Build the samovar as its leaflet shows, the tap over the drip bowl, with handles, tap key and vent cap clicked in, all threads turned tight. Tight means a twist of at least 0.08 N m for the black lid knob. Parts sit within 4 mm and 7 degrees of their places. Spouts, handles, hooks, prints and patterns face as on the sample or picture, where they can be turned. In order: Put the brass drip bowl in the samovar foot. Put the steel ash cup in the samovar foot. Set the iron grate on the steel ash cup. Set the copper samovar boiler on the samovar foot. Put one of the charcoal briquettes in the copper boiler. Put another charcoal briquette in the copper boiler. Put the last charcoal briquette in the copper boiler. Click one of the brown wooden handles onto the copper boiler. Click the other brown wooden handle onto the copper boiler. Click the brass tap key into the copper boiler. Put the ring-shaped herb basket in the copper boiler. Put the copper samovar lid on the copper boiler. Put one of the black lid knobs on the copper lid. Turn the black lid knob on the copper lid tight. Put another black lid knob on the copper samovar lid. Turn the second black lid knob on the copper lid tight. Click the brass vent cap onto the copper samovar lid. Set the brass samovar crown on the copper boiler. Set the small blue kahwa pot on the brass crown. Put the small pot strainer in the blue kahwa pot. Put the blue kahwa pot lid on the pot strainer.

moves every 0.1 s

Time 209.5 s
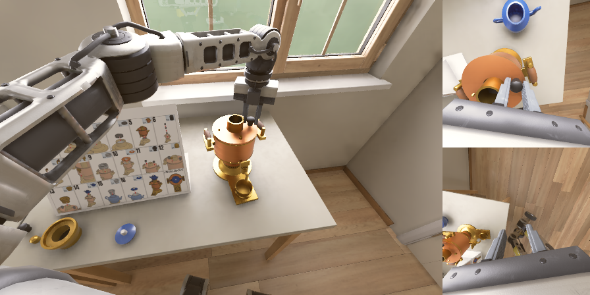C546 R590544284500600500553500415042e614487216 L522581356500600500594500465024e462525316 E511546

L500503500500552500500
L500503500500552500500
L500503500501552500500
L500503500501552500500
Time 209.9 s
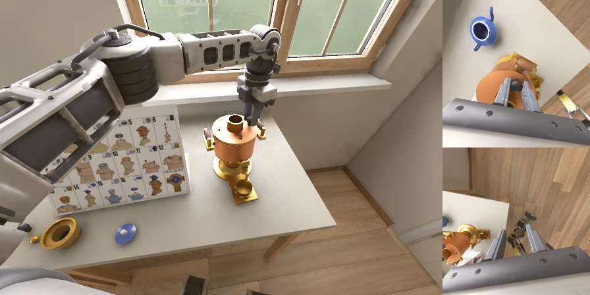C546 R590544284500600500553500415042e614487216 L522581356500600500551500414024e462525316 E511546

L500502500500552500500
L500502500500552500500
L500501500500552500500
L500501500500552500500
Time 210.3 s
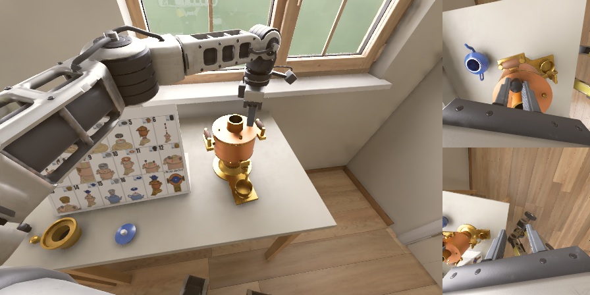C546 R590544284500600500553500415042e614487216 L522581356500600500467500406024e462526316 E511546

L500501500501552500500
L500500500501552500500
L500500500500551500500
L500500500500551500500
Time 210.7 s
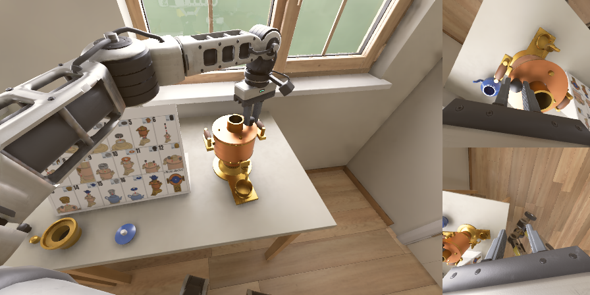C546 R590544284500600500553500415042e614487216 L522581356500600500415500447024e462527316 E511546

L500500500501552500500
L500500500501552500500
L500500501500552500500
L500500501500552500500
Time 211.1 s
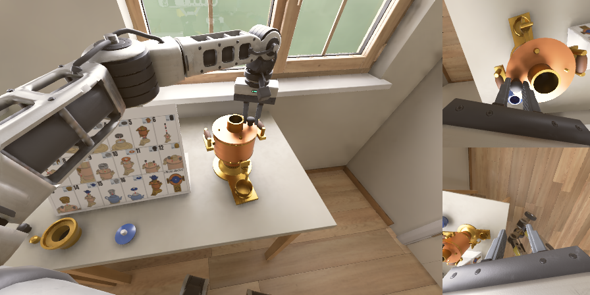C546 R590544284500600500553500415042e614487216 L522581356500600500405500530024e462527316 E511546

L500500500500548500500
L500500499500530500500
L500500500500511500500
hold
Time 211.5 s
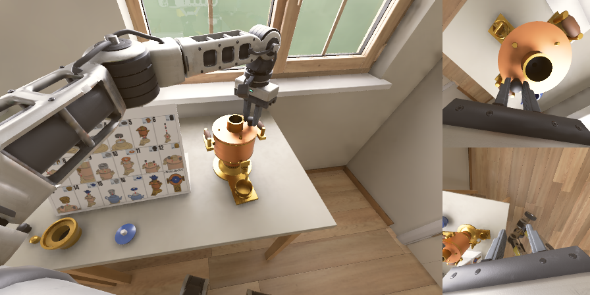C546 R590544284500600500553500415042e614487216 L522581356500600500428500570024e462527316 E511546

hold
L500500500500500500510
L500500500500500500505
hold
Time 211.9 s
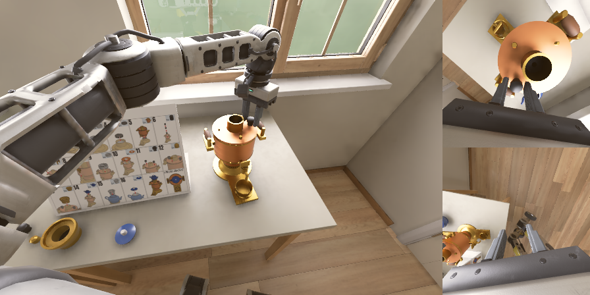C546 R590544284500600500553500415042e614487216 L522581356500600500429500570029e462527316 E511546

hold
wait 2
L500500500500478500500
L500500500500457500500
L500500500500449500500
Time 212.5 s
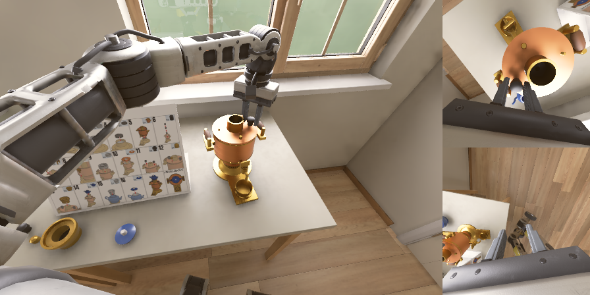C546 R590544284500600500553500415042e614487216 L522581356500600500410500545029e462527316 E511546

L500500500500448500500
L500500500500448500500
L500500500500449500500
L500500500500449500500
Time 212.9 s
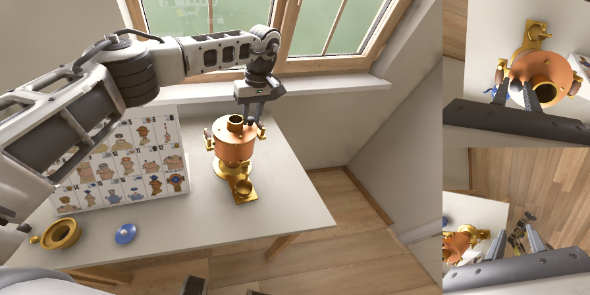C546 R590544284500600500553500415042e614487216 L522581356500600500405500470029e462527316 E511546

L500500500500448500500
L500500500500448499500e498494500
L500500500500448499500
L500500500500448500500
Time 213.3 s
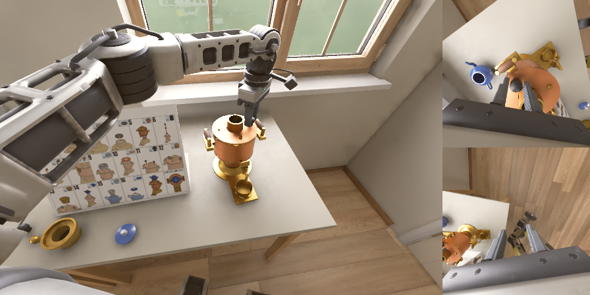C546 R590544284500600500553500415042e614487216 L522581356500600500445500417029e461525316 E511546

L500500500500448500500
L500500500500449500500
L500500500500449500500
L500500500500448500500
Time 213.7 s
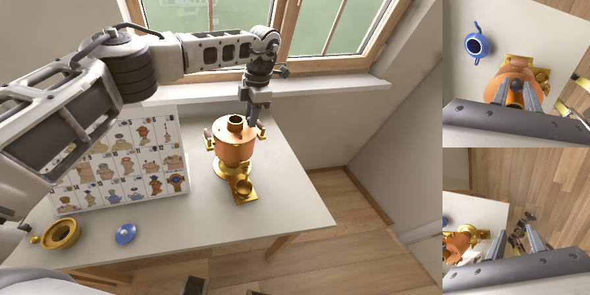C546 R590544284500600500553500415042e614487216 L522582356500600500528500404029e462525316 E511546

L500500500500448500500
L500500500500448499500
L500500500500448499500
L499500500500448500500
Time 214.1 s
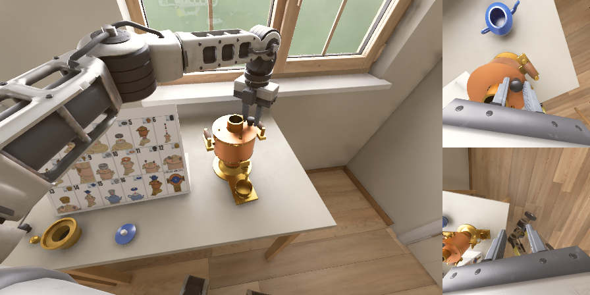C546 R590544284500600500553500415042e614487216 L522581356500600500587500451029e461524316 E511546

L500500500499449500500
L501500500499449500500
L500500500500448500500
L500500500500448500500
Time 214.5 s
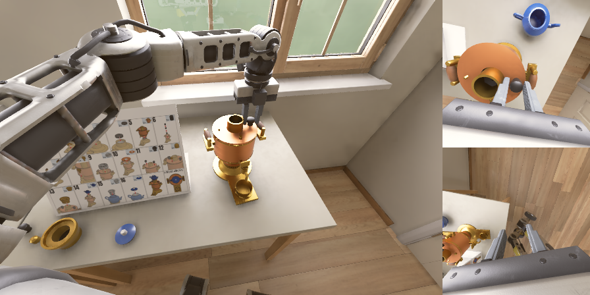C546 R590544284500600500553500415042e614487216 L522581356500600500599500516029e462524316 E511546

L500500500500448500500
L500500500500449500500
L500500500500449500500
L499500500500448500500
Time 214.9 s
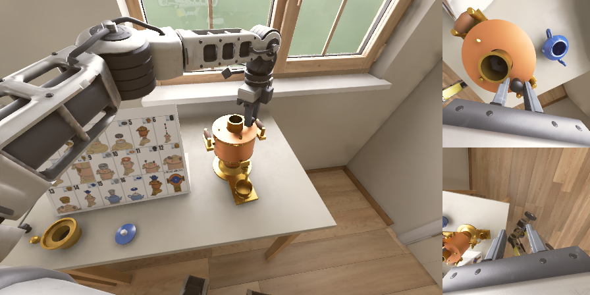C546 R590544284500600500553500415042e614487216 L522581356500600500560500580029e462523316 E511546

L500500500500451500500
L500500500500470500500
L500500500500489500500
hold
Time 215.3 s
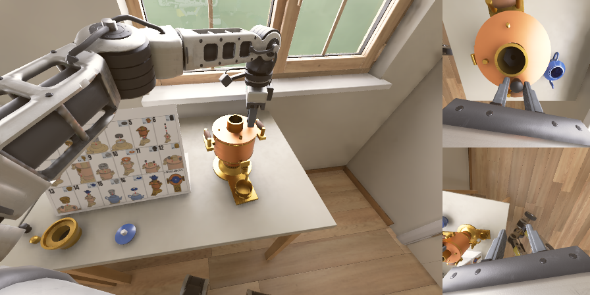C546 R590544284500600500553500415042e614487216 L522582356500600500508500600029e462523316 E511546

hold
L500500500500501500487
hold
hold
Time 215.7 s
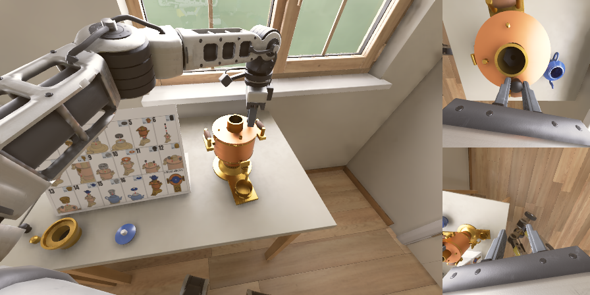C546 R590544284500600500553500415042e614487216 L522581356500600500508500600024e462523316 E511546

hold
L500500500500503500500
L500500500500521500500
L500500500500541500500
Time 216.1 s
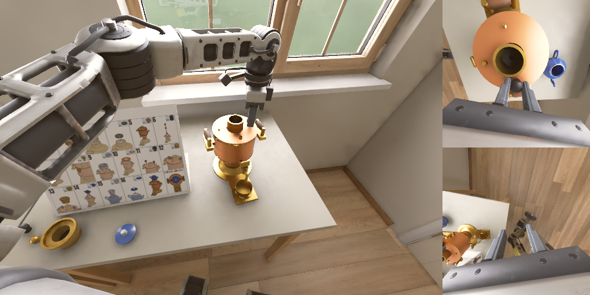C546 R590544284500600500553500415042e614487216 L522581356500600500513500599024e462523316 E511546

L500500500500550500500
L500500500500551500500
L500500500500551500500
L500500500500552500500
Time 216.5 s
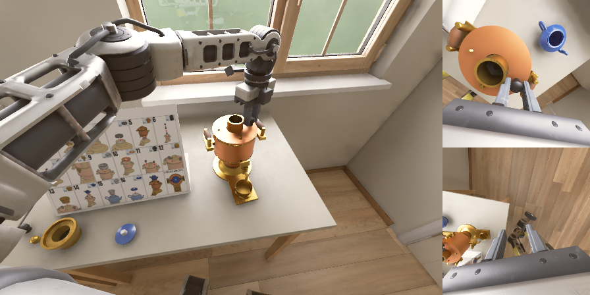C546 R590544284500600500553500415042e614487216 L522582356500600500576500565024e462524316 E511546

L500500500500552500500
L500500500500552500500
L500500500500552500500
L500500500501551500500
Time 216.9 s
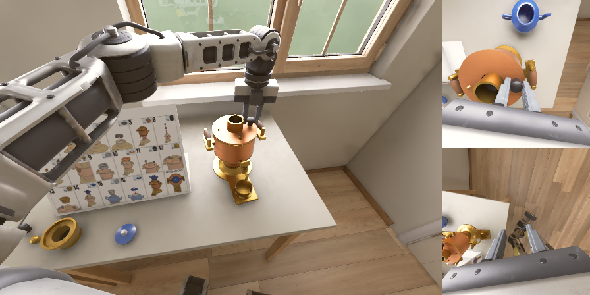C546 R590544284500600500553500415042e614487216 L522582356500600500599500483024e462525316 E511546

L500500500501551500500
L500500500500552500500
L500500500500552500500
L500500500501552500500
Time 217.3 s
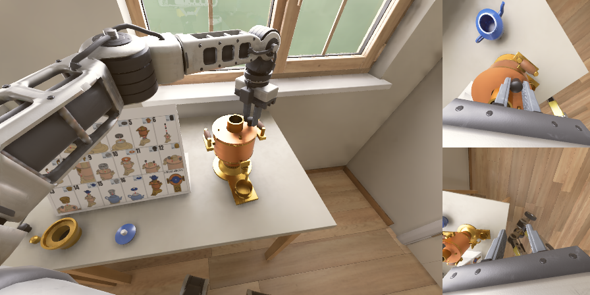C546 R590544284500600500553500415042e614487216 L522582356500600500567500426024e462525316 E511546

L500500500501552500500
L500500500500551500500
L500500500500551500500
L500500500501552500500
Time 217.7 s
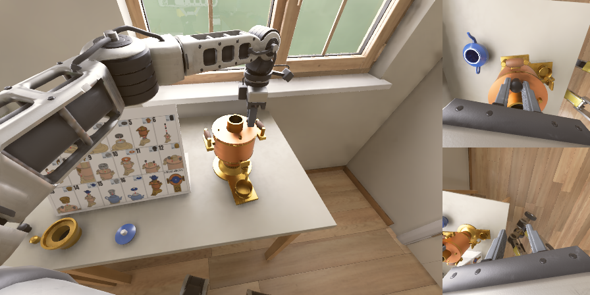C546 R590544284500600500553500415042e614487216 L522582356500600499487500401024e462526316 E511546

L500500500501552500500
L500500500500552500500
L500500500500552500500
L500500500501551500500
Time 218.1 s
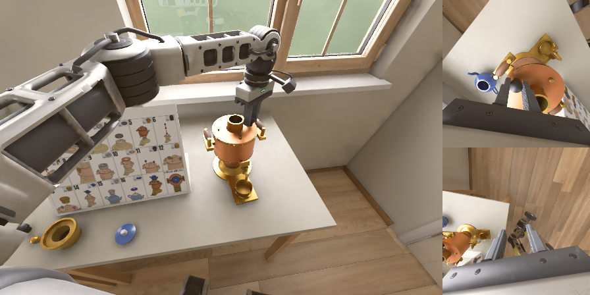C546 R590544284500600500553500415042e614487216 L522582356500600499421500439024e462527316 E511546

L500500500501551500500
L500500501500552500500
L500500501500552500500
L501500500500552499500
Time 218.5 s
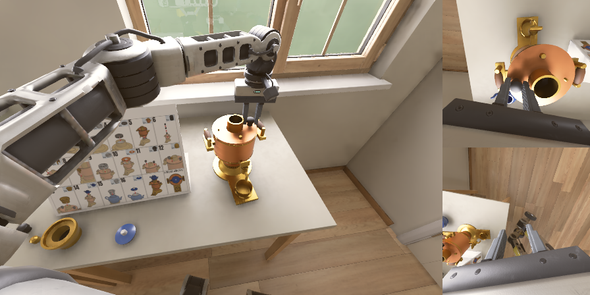C546 R590544284500600500553500415042e614487216 L522582356500600500401500511024e462527316 E511546

L500500500500552499500
L500500500500548500500
L500500500500530500500
hold
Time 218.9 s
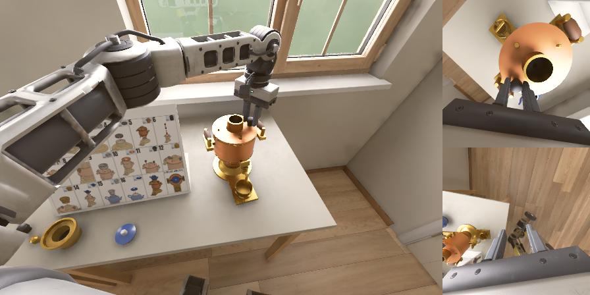C546 R590544284500600500553500415042e614487216 L522582356500600500427500568024e462527316 E511546

hold
hold
L500500500500500500510
L500500500500500500505
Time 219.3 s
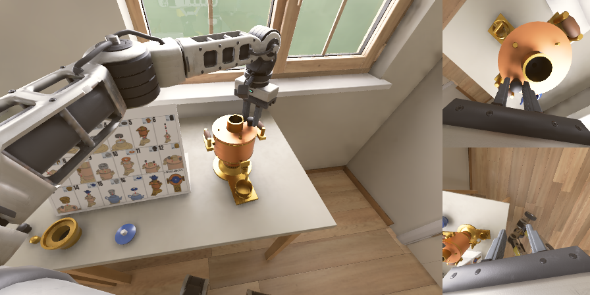C546 R590544284500600500553500415042e614487216 L522582356500600500427500569034e462527316 E511546

hold
hold
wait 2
L500500500500479499500
L500500500500458499500
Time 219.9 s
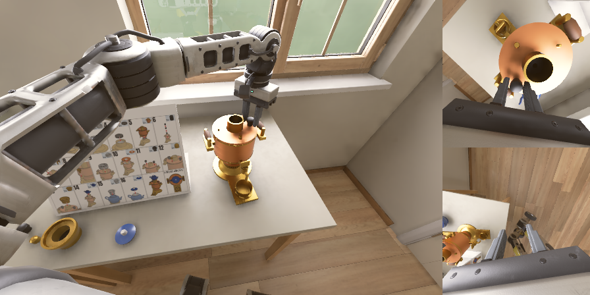C546 R590544284500600500553500415042e614487216 L522582356500600500420500560029e461527316 E511546

L500500500500449500500
L500500500500448500500
L501500500500448500500
L500500500500449500500
